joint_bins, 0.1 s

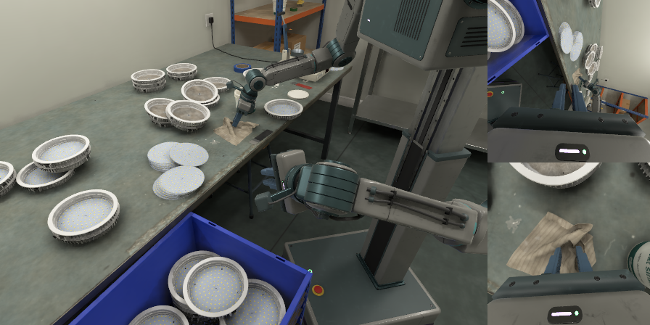R joints -16 36 97 26 -57 -158, 429 -492 780, 39 -11 -91, -26 -97 0, 28. L joints -3 22 115 75 -80 -151, 463 171 1003, 24 -83 -51, 10 -50 86, 12. Torso joints 880. Camera 607 657 1412, -15 -79 -59, -98 19 -1

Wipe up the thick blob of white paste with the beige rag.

129 127 126 128 129 127 65 128 128 128 128 128 128 29 128
